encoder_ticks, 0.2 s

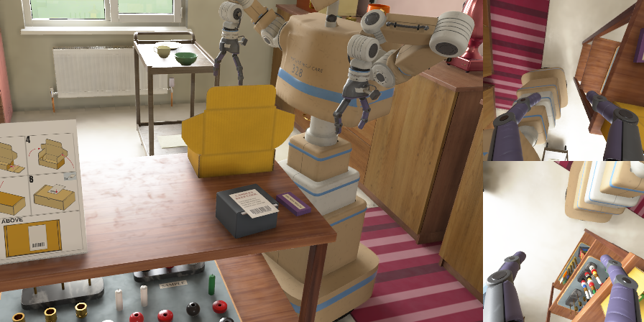R joints 147 37 -113 133 -69 37 89, 307 -241 964, 0 0 -100, -11 99 0, 122, tips 0 -70 146, 0 69 147. L joints 158 55 -117 146 -78 41 -9, 259 322 962, 0 1 -100, 100 -8 0, 73, tips 0 45 146, 0 -45 147. Torso joints 391. Base. Camera 1358 1190 1497, -56 -70 -44, -80 60 6
3723,2468,766,3564,1263,2472,3056,122,0,-70,146,0,69,147,3847,2679,711,3704,1162,2518,1946,73,0,45,146,0,-45,147,391,0,0,2048

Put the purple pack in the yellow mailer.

3721,2470,764,3565,1262,2469,3054,122,0,-70,146,0,69,147,3800,2679,682,3640,1146,2463,1873,74,0,45,146,0,-45,147,391,0,0,2048
